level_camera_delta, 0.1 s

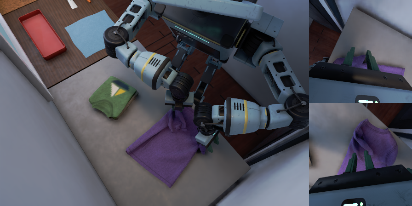R 125 938 418, 5 100 0, 99 -5 -12, 22. L 271 956 256, 36 88 -30, -65 1 -76, 34. Base. Camera 1827, 2 90 43, 100 -2 0

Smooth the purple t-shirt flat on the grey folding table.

R501514500501481498500 L500500500 B500500500
